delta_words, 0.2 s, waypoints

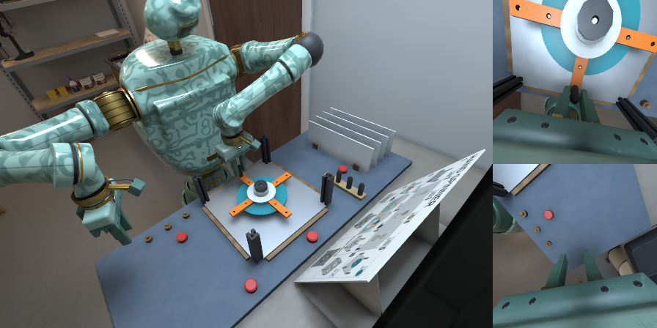R -339 453 332, 0 100 0, 31 0 -95, 30. L -96 552 620, 0 100 0, -79 0 -61, 19. Base. Camera 1452, -9 65 76, 99 13 0

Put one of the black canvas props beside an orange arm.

R right 0 L up 1 open 11
